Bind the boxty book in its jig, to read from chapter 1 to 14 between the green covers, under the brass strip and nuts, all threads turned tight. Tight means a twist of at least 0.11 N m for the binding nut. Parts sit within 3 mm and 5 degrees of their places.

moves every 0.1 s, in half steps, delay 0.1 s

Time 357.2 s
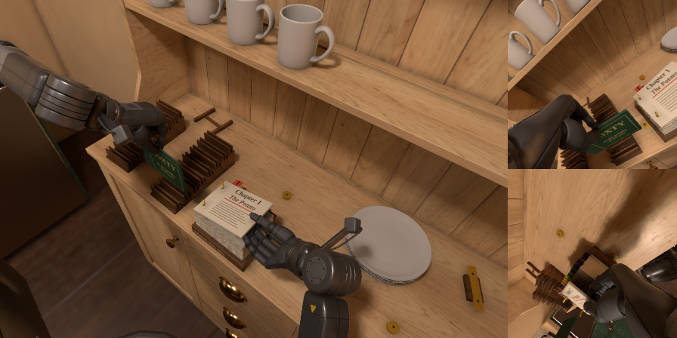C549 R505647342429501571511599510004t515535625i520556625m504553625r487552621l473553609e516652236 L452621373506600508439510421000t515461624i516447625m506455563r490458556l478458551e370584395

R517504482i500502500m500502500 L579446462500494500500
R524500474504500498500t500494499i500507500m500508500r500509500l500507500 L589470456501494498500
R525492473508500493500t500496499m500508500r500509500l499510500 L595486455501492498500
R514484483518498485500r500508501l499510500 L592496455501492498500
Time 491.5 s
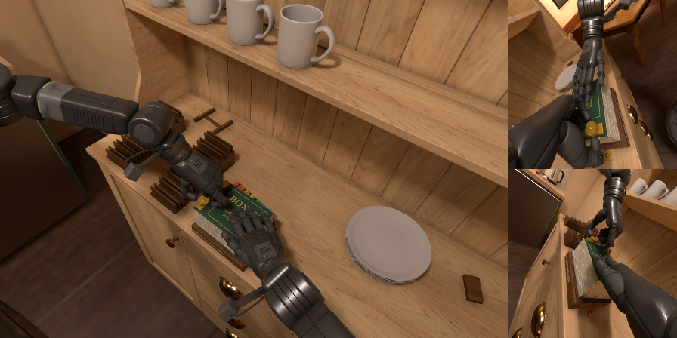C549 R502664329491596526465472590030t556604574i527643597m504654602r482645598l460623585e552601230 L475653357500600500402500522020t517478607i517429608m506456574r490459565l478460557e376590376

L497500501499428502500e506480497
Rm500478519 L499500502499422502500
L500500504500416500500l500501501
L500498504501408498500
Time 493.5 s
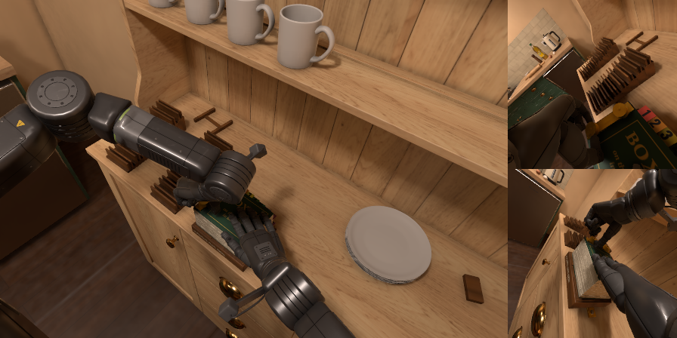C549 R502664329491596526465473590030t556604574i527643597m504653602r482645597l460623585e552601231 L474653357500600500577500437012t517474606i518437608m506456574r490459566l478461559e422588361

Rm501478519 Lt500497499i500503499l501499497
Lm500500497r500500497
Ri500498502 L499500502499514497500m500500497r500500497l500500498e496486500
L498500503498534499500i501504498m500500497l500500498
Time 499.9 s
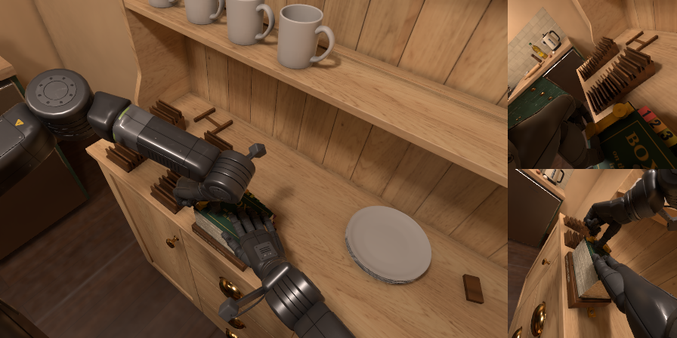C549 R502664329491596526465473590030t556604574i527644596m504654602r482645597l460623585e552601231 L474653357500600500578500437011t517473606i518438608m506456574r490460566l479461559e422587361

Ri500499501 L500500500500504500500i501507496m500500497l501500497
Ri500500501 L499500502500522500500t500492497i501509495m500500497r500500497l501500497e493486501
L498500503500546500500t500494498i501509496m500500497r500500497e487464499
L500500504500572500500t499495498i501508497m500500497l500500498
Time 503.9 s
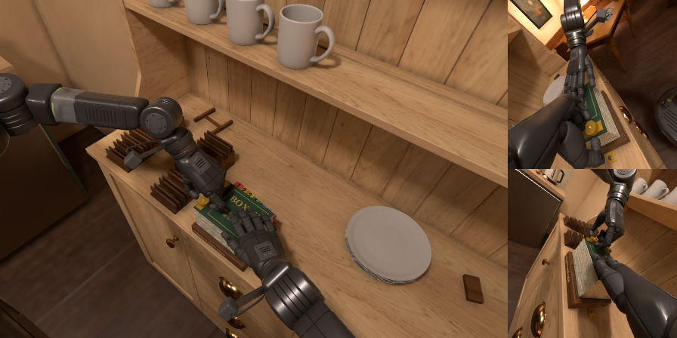C549 R502664329491596526465473590030t556604574i527644597m504653602r482645597l460623585e552601230 L475653357500600500410500544020t517478607i517429608m506456573r490459563l479461557e378598377

L499500502498422499500m500500501r500500502
Ri500496504m501476520 L497498501500426500500r500500502l500500501e497454494
L498500499499428502500e505488498
L499500502500424500500r500501501
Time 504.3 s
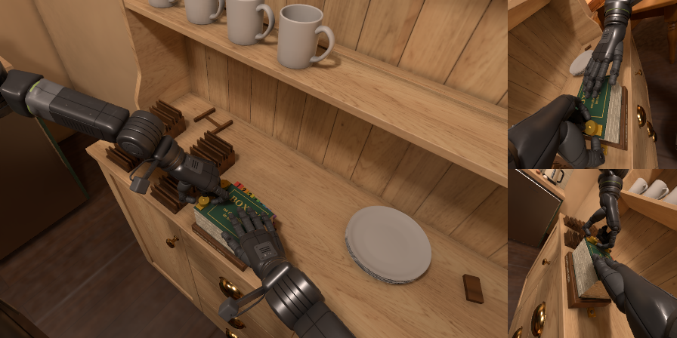C549 R502664329491596526465473590029t556604574i527643598m504653602r482645598l460623585e552601231 L474653357500600500400500493020t517477607i517429608m506456574r490459566l479461559e376589376

Ri500500499m501477519 L500500504500416500500
Ri500499500 L500496504501410498500
L498498508500400500500t500499499
L499500506498390499500i500501500e589490484
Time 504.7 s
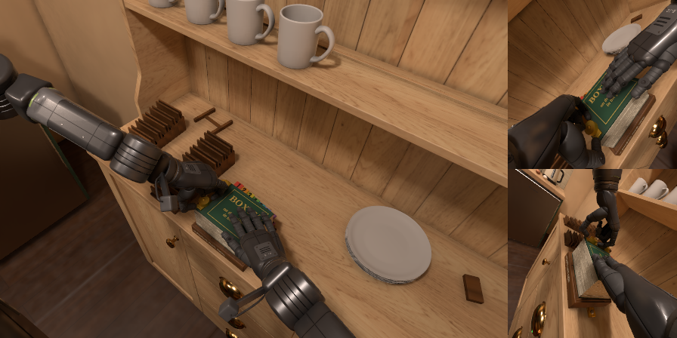C549 R502664329491596526465473590029t556604574i527643596m504653602r482645597l460623585e552601231 L474653357500600500424500435020t517478607i517429608m506456574r490460566l479461559e385589376

Ri500498502 L501500503500386500500
L499500502501386503500e605494470
L498500499499386502500
L498500499499384502500e592496460
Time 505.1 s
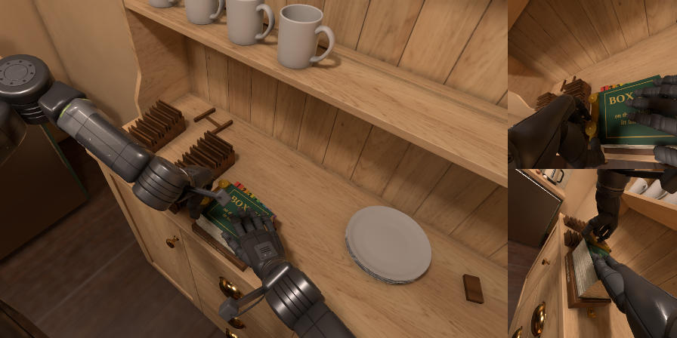C549 R502664329491596526465473590029t556604574i527643597m504653602r482645597l460623585e552601231 L474653357501600500495500400019t517477606i517429608m506456574r490460566l479461559e405588370

L497502498499384502500e586470450
L498500499499388502500t500498500i500503500e577446440
L500496500499408502500t500496500i500505500
L500496500499434502500t500496500e531522485
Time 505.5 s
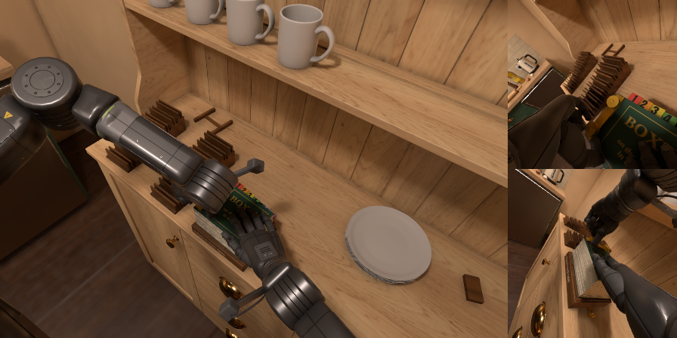C549 R502664329491596526465473590029t556604574i527643597m505653602r482645597l460623585e552601231 L474653357501600500565500424017t517476606i517432608m506456574r490460566l479461559e420582360

Ri499499502 L497500501499462502500t500496500i500505500e512538502
L498502503500484500500i501505500
Ri499499503 Lt500502500i501505500e503514502
Ri500499501 Lt500503500i501505500
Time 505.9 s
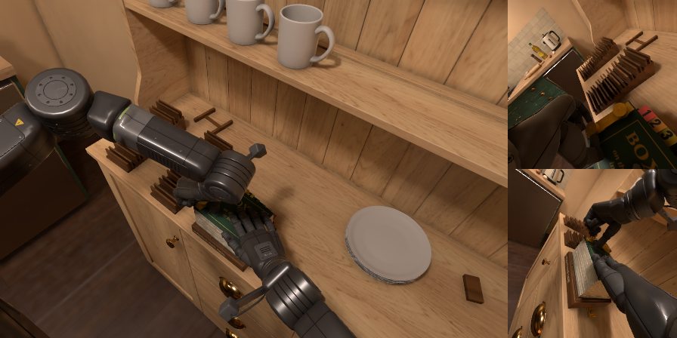C549 R502664329491596526465473590030t556604574i526643597m504653602r482645597l460623585e552601231 L474653357500600500578500437012t517473606i518437608m506456574r490460566l479461559e422587361

Ri500499501 Lt501498499i500502498
Ri500501500 L500500500t501495499i501504498m500500497r500500497l500499498
Ri500500501 L500500500498504499500t501493498i501505497l501500497
L499498502500520500500t500497499i500504498m500500497r500500497l501499497e497482498
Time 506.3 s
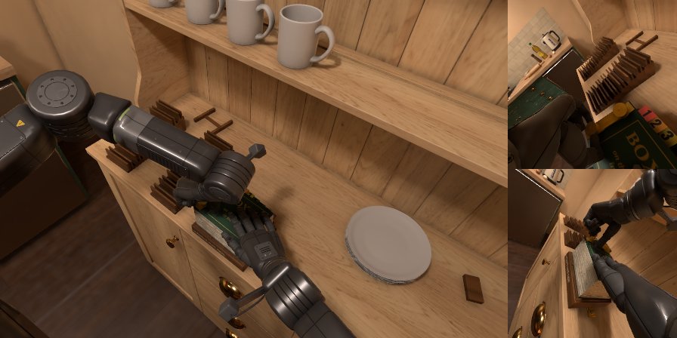C549 R502664329491596526465473590030t556604574i527644596m505653602r482645597l460623585e552601231 L474653357500600500577500436010t518472606i518437608m506456572r490460564l479461557e421588361

Ri500499501 L498500503500542500500i500504498m500500497r500500497l501499497
L500500504500570500500m500500497r500500497
L498500503500590500500i501505498m500500497r500500497l500500498e454470520
Ri500500499m500476520 L498500503500602500500m500500497r500500497l500500498
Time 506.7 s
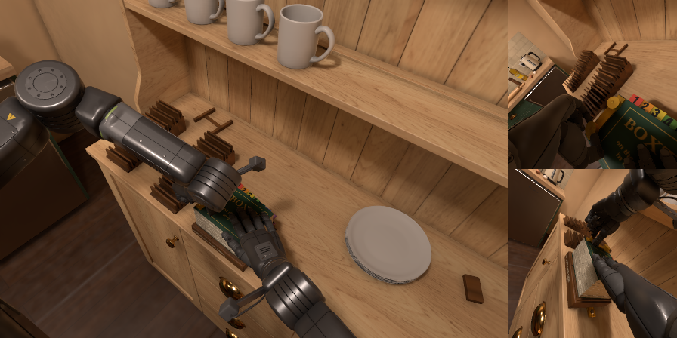C549 R502664329491596526465473590030t556604574i527644596m505653602r482645597l460623585e552601231 L474653357500600500541500409010t518471606i518437608m506456568r490460561l479460554e416582363

Ri501500500 L498500503500604500500m500500497l500500498
Ri500499501 L498500503500604500500t498497498i501506497m500500497r500499497l500499498e423484530
L498500503500604500500i501507497m500500497
Ri500499501 L499500502500604500500t498496498l500499499
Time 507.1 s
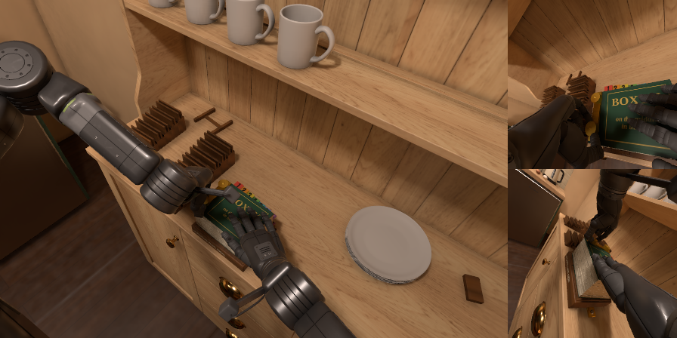C549 R502664329491596526465473590030t556604574i527644596m504654602r482645597l460623585e552601231 L474653357500600500468500405009t518471606i518437608m507456565r490459557l479459552e400579369

L499500502498602499500i501508496m500499498r499499499l500499499e407504526
L499500502498604499500
L499500502498602499500r500499499
Ri500499501 L499502502498590499500e442508509
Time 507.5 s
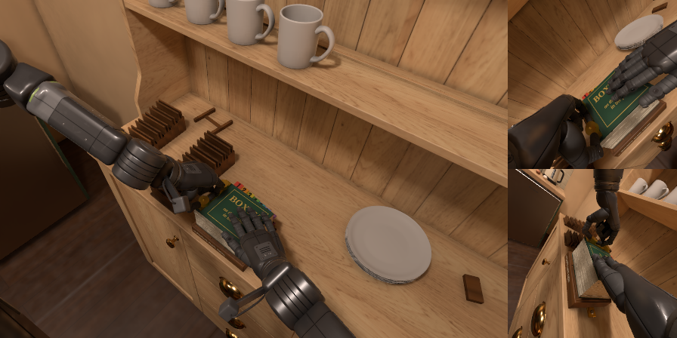C549 R502664329491596526465473590030t556604574i527644596m504654602r482645597l460623585e552601230 L475653357500600500413500451010t518470606i518437608m507455563r490459556l478458551e383581374

L499502502498578499500
L499500502498570499500r499498499
L499500502498566499500
L502500501498566499500e490552513
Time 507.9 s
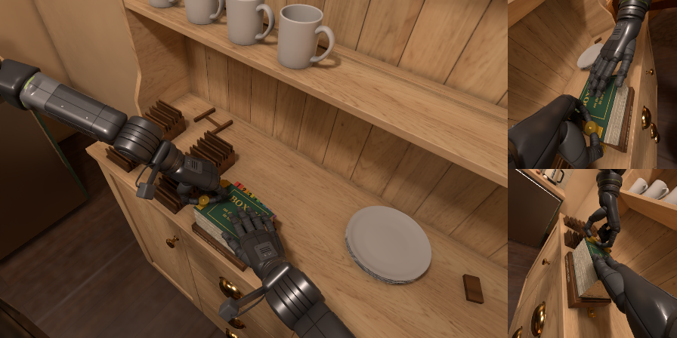C549 R502664329491596526465473590030t556604574i527644596m504654602r482645597l460623585e552601230 L475653357500600500400500502009t518470606i518436608m507455563r490457556l478458551e377583375

L502500501498566499500e493582517
Ri500499502 L502500501500574500500t498499498i501507497e506610515
L500500500500586500500t498500499i501506498e533612507
L500500500500596500500t498499498i501506497
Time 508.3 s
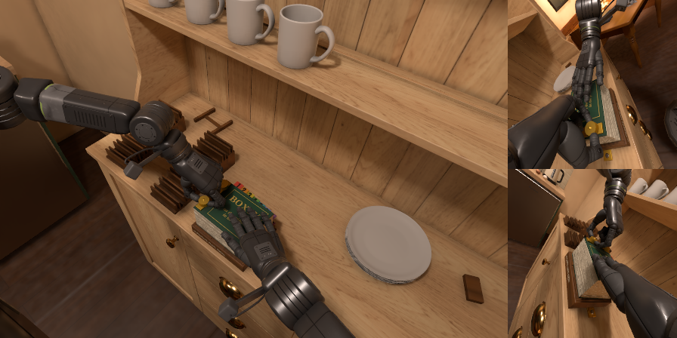C549 R502664329491596526465473590030t556604574i527644597m504653602r482645597l460623585e552601230 L475653357500600500415500552010t518471606i518437608m507455563r489457556l478458551e379602377

Ri499497503 L500500500500604500500t498500499i501504498r500500501
Ri499496504 L500500500500604500500m500500501r500501501l500500501
Ri499496503 L498500499500606500500m500500502e597504479
Ri500500499m500476520 L498500499500592500500r500501501
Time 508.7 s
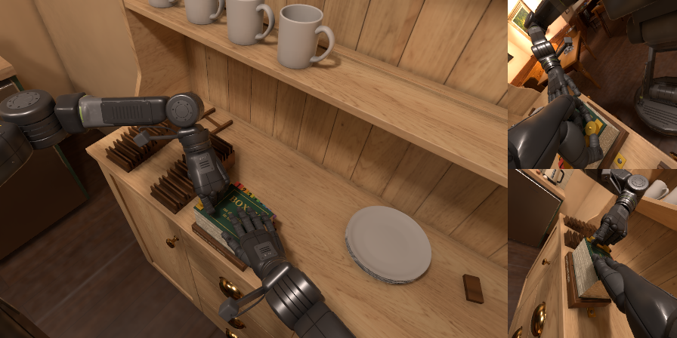C549 R502664329491596526465473590029t556604574i527643597m504653602r482645597l460623585e552601230 L475653357500600500471500596011t517472606i518437608m506455564r490458557l478458552e396608374

Ri500499500 L497498501500572500500e567486478
Ri500499501 L497498501500546500500t499499499i500502499m500500499
Ri500500501 L497500501500524500500t500500499i500499500r500500499
L496500502t500501500
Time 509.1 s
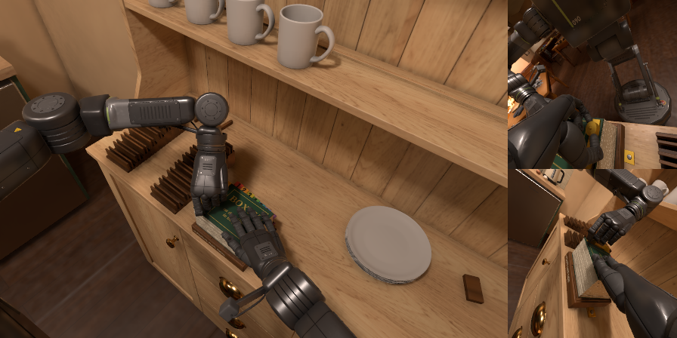C549 R502664329491596526465473590030t556604574i527643596m504654602r482645597l460623585e552601231 L475653356500600499508501600012t517473606i518436608m507455564r490458557l478458552e406607371

Ri500498502 L499500502501498498500t499502500i500499500
Ri500498501 L499498502503484499500t499503500i500498499
L499500502500464500500t499504500i499497500
Ri500498502 L498500503500438500500t500504500i499494500m500501504r500502502l501502502e443498520
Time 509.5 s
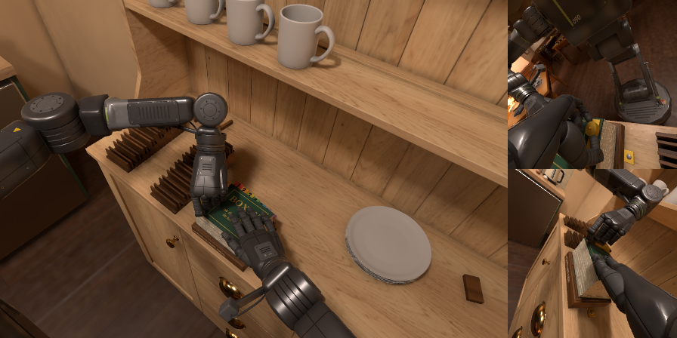C549 R502664329491596526465473590029t556604574i527643597m504653602r482645597l460623585e552601231 L475653357500600500501500600015t516475606i518435607m507455564r490458557l478458552e405607372

Ri500500501 L498500503500412500500t500502500m500501507r500501506l500501503
L498498503500396500500m500502507r500501506l501502505e407488523
Ri500499502 L496498502498392499500m500500506l500500503
L499498502498398499500t500499501m500500504r500500502l500500503e421466510
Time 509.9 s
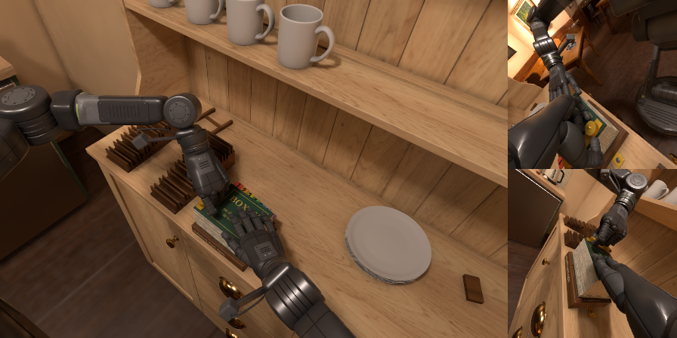C549 R502664329491596526465473590030t556604574i527644597m504653602r482645597l460623585e552601230 L475653357499600501434499575020t516478606i517429608m507457571r490460562l478460556e385605377

R499520497 L499500502499406497500r500500502l500500502e438446504
L499498502499416497500r500500502
Ri500499501 L497498501498422499500m500500501r500500502l501500501
L499500502498424499500r500500502l501500501
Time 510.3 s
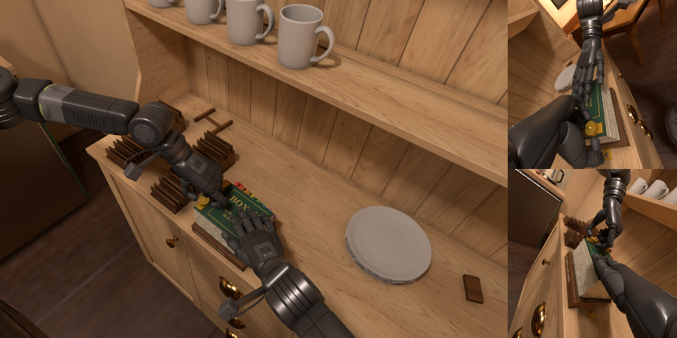C549 R502664329491596526465473590030t556604574i527643597m504653602r482645597l460623585e552601230 L475653357500600500403500523019t516477607i517429608m506457574r490460565l478460558e376594377

Re502492522 L499500502498426499500e499482497
L499500502498422499500e505526503
Re503498520 L498500503500414500500l500501501e522562506
L500498504500404500500
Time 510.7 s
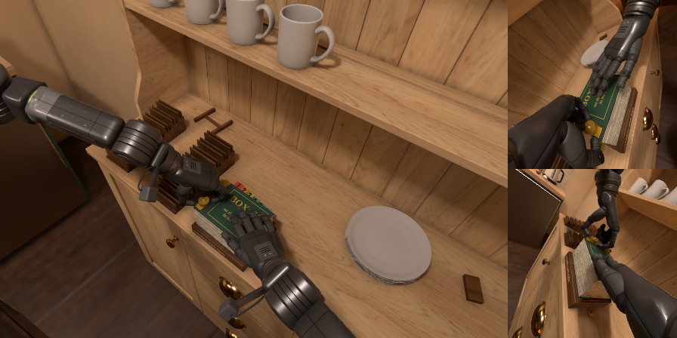C549 R502664329491596526465473590029t556604574i527643597m504653602r482645598l460623585e552601231 L474653357500600500405500468019t516477607i517429608m506457574r490460566l479461559e377597377

Rm501476520 L499500502499396502500
L499498502500404500500
Ri501499501 L499500502502426501500
L498500503502454501500
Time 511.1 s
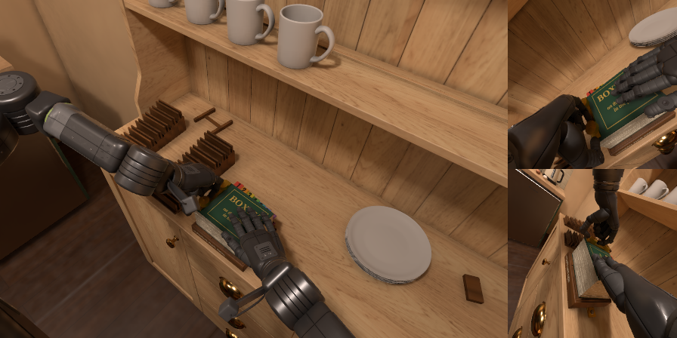C549 R502664329491596526465473590030t556604574i527643597m504654602r482645597l460623585e552601230 L474653357501600500444500417019t516477607i517429608m506457574r490460566l478461560e391599376

L499500502499480502500
hold
Ri500499501
L499500502500500500500
L499498502
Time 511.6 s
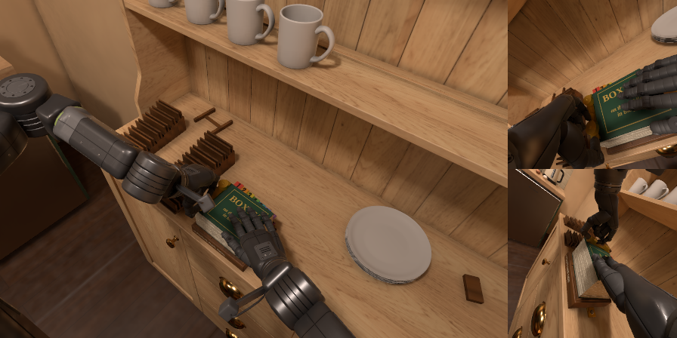C549 R502664329491596526465473590030t556604574i527643597m505653602r483645597l460623585e552601230 L474653357500600500452500413019t516477607i517429608m506457574r490460566l478461560e393599375

L499496502
Rm500475520 L498490503
L498486503
L499480502
L499476502
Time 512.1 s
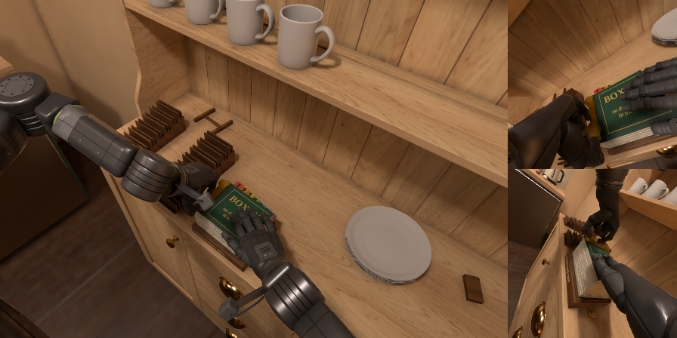C549 R502664329491596526465473590029t556604574i527643597m504653602r483645597l460623585e552601230 L474651357500600500452500413019t516477607i517429608m506457574r490460566l478461560e393598375

L499470502
Rm500476519 L498468503
Ri499499501 L499474502e502480497
hold
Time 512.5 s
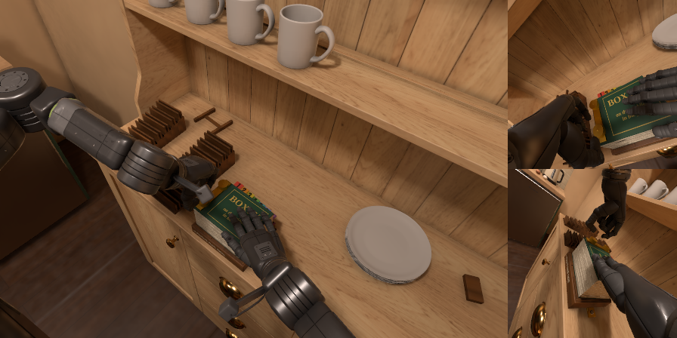C549 R502664329491596526465473590029t556604574i527643597m504653602r483645598l460623585e552601230 L474645357500600500452500413019t516477607i517429608m506457574r490460566l478461560e393595375

hold
hold
hold
Lt501501501i500498503m500500501
Ri500499501 Lt501507509i500491511m499498513
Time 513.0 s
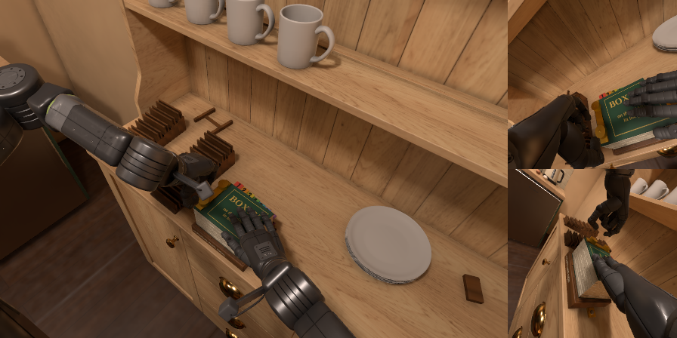C549 R502664329491596526465473590029t556604574i526643597m504653602r482645598l460623585e552601230 L474644357500600500452500412019t516477607i517429608m506457574r490460566l478461560e393594375

Lt501519516i502478517m498483537
Lt501529515i503471512m499459547
Ri500499502m501477519 Lt499528508i506479506m501447536
Lt499517501i506491501m502459516
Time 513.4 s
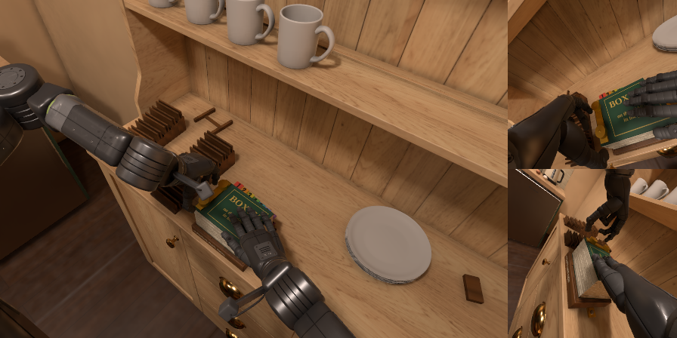C549 R502664329491596526465473590029t556604574i526643597m504653602r482645598l460623585e552601230 L474644357500600500452500412080t518505624i520399625m505421623r490460566l478461560e393594375

Ri501500501 Lt498507499i504495500m501474502
Lt498502499m500487499
Ri500499502 Lm500492499
Ri500497504 Lt499498501i500501500m500500499
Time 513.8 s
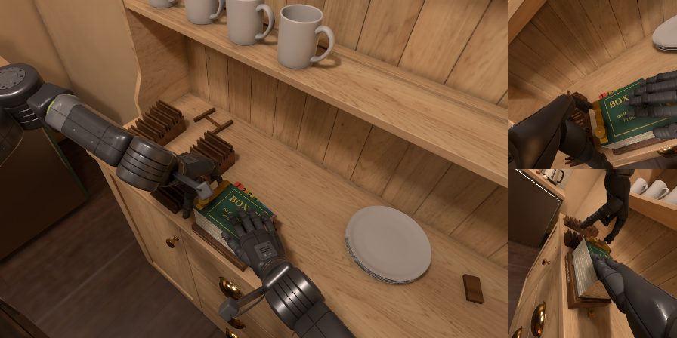C549 R502664329491596526465473590030t556604574i527644597m504653602r482645598l460623585e552601230 L474644357500600500452500413096t515512623i523396625m506395625r490460566l478461560e393594375

L499500502500502500500t500492502i500506501m500508500
L499502502500508500500t500487501i500511500m500512500
Ri500496504 L500502500500512500500t500487500m500513500
Ri500500499 L500502500502512501500t500490499m500512500
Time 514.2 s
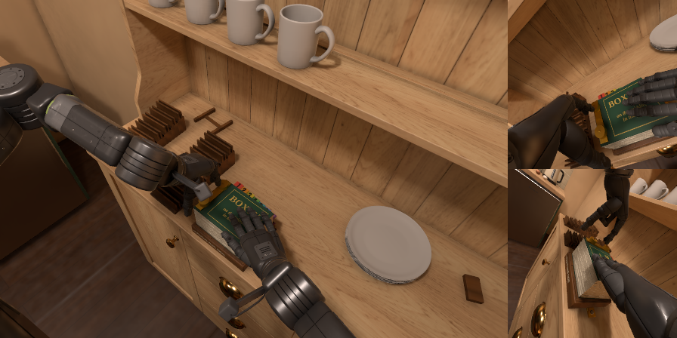C549 R502664329491596526465473590029t556604574i527643598m504653602r482645598l460623585e552601230 L474645357500600500448500415078t515500625i523408626m506406625r490460566l478461560e392594375

Ri500501498 L502502501500508500500t500489500i501506499m500512500
L500502500500504500500t500487500i500511500m500512500
Ri500501497m500478518 L499500502t500486500i500513500m500512500
Ri500501497 Lt500489500i500512500m500512500
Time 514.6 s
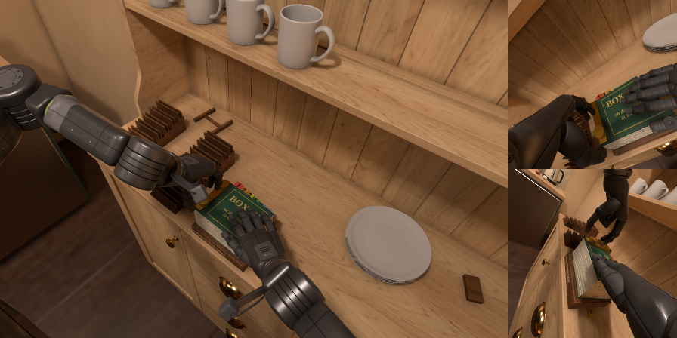C549 R502664329491596526465473590029t556604574i527643598m504653602r482645598l460623585e552601230 L475645357500600500444500417051t515485624i523418625m506421625r490460566l478461560e391595375

Ri500501497 Lt500492500i500512500m500505500
Ri500501497 Lt500498500i500505500m500504500
Ri500501497m501478518 Lt500498500i500505500m500502500
Ri500501496 Li500501500
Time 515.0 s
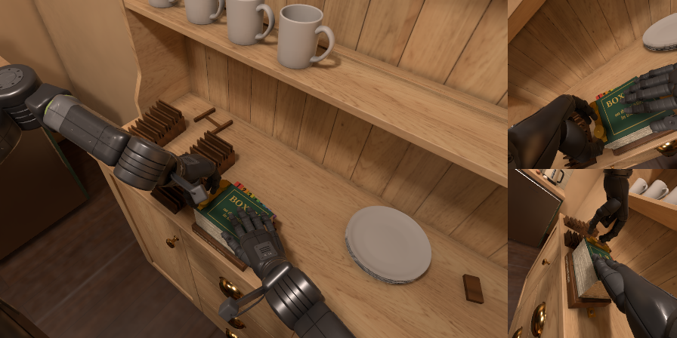C549 R502664329491596526465473590029t556604574i527643598m504653602r482645598l460623585e552601230 L475645357500600500444500417036t515479624i524427625m506428625r490460566l478461560e391595375

Ri501502494m501479518 Lt500501500m501500500
Ri500500496 L500508500t500499500i500501500m500501500
Ri500500499 L500518500t501493499i500504499m500503499r500500499l501499499
Ri500502500m500478519 L500524500t500499500i501500500m499500500r500501500l501500500
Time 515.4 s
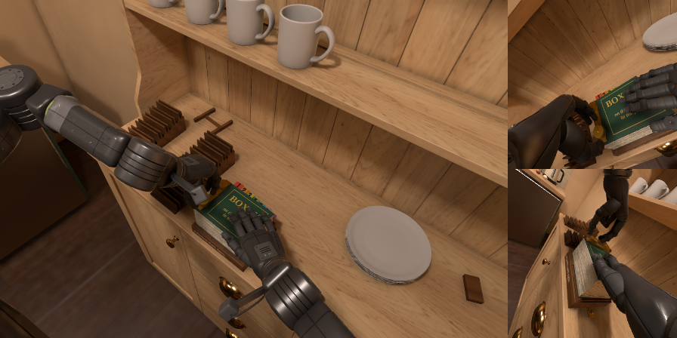C549 R502664329491596526465473590030t556604574i527644593m505654601r482645597l460623585e552601230 L475647357500600500444500417033t515477624i524430625m506430625r490460566l479461560e392596375

Ri500499504 L499520502i500499500m500499500r500501500
Ri500500502 L499512502t499502501r500500501
Ri500498503m500477520 Lt500501500
Lr500499500
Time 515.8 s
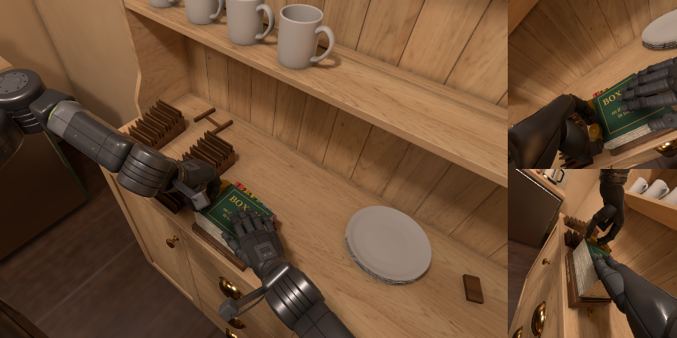C549 R502664329491596525465473590030t556604574i527644596m504654601r482645597l460623585e552601230 L475649357500600501444501417032t515477624i524430625m506429625r490460566l479461560e392597375

Lm500500501
Li500498501
Ri500499501 L499502502
L499496502
Rm501476520r500499501 L499496502499486502500
Ri500499502 L500498504499466502500e535492490
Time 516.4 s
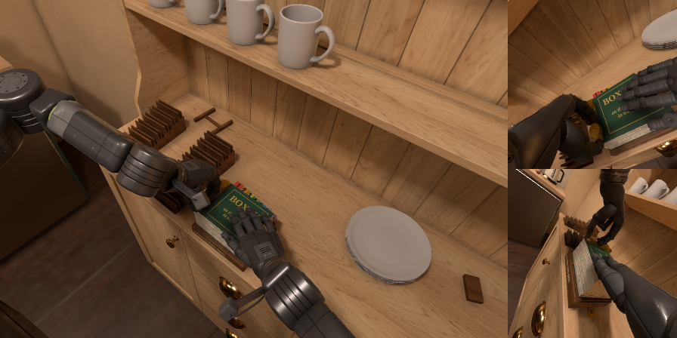C549 R502664329491596526465473590030t556604574i527644596m504654601r482645597l460623585e552601230 L475648357500600501445500416033t515477624i524429626m506429626r490460566l479461560e392597375

L501500503500438500500i500501500
L502500501498414499500e576466472
Ri499497503 L502500501500400500500e586430454
Ri499496504 L498498503501398503500e584414444
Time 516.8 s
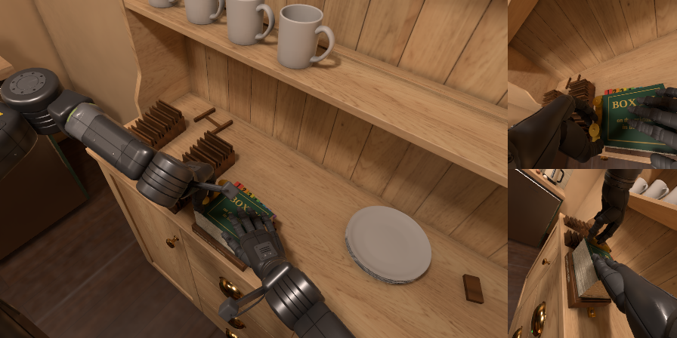C549 R502664329491596526465473590030t556604574i527644597m504654602r482645597l460623585e552601230 L475648356500600499490499400033t515477624i524429626m506429626r490460566l479461560e402594372

Ri499497503 L498498503502396501500e578424439
Ri500500499 L500498504501396498500e564466451
Ri500499500 L501496503501410498500e548510472
L499500502500430500500e530540492
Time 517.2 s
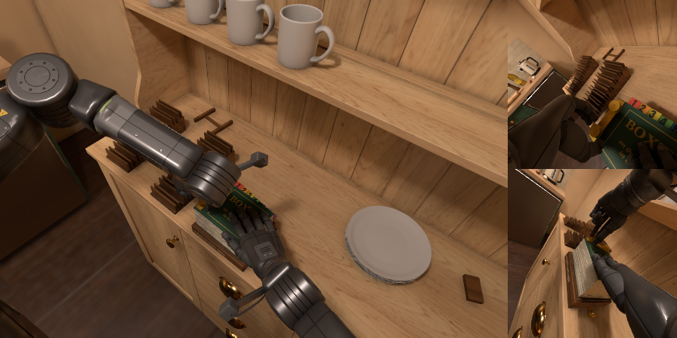C549 R502664329491596526465473590030t556604574i527643596m505654602r482645597l460623585e552601231 L475648357500600501565500424033t515477624i524430626m506429626r490460566l479461560e420582360

L499500502499460502500
Ri500498502
L499500502498498499500
hold
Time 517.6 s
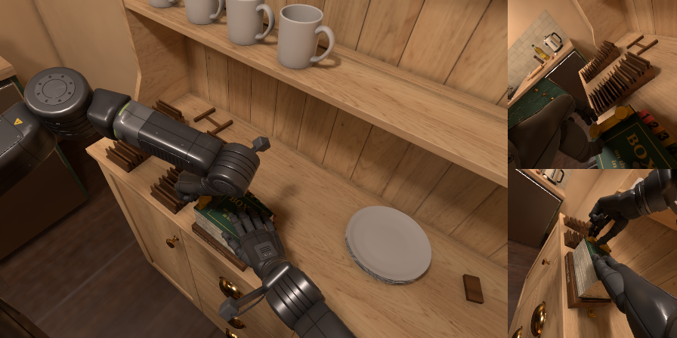C549 R502664329491596526465473590029t556604574i527643597m505653602r482645598l460623585e552601231 L475648357499600500578501437033t515477624i524430626m506429626r490460566l479461560e422586360

Rm500476519
Rr500501500 L497500501
L496502502i500502500m500502500
L496502502501500498500t500496501i500506500m500506500
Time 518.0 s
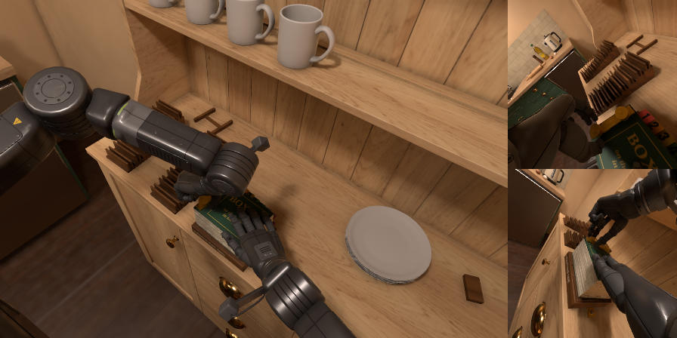C549 R502664329491596526465473590029t556604574i527643597m504653602r482646597l460623585e552601231 L475648357500600500578500437032t515477624i524430626m506430626r490460566l479461560e422586360

Rr500499500 Lt500496500
Ri500499502r500500499 Lt500495500i500506500m500506500
Rm500477519r500499500 Lt500494500i500506500m500506500
Li500506500m500506500
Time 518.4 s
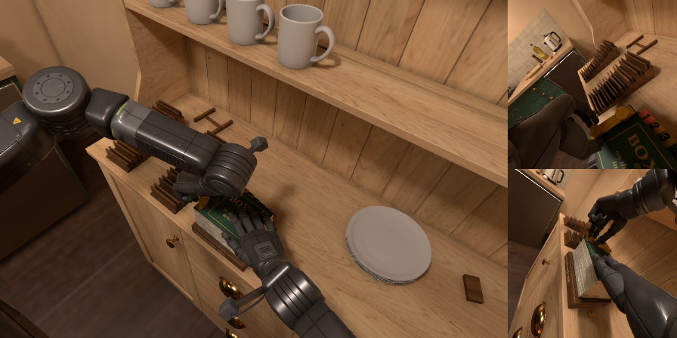C549 R502664329491596526465473590029t556604574i527643597m504653602r482645597l460623585e552601231 L475649357500600500578500437020t515472624i524437626m506436626r490460566l479461560e421586360

Ri500500501r500500501 Lt500496500i500507499m500501499
Lt500492497i499505498m500505497r500500499l500500499
Lt502480493i498509496m500511495r500500497l500500498
Ri499498503 Lt503474490i497512495m499514494l501500497
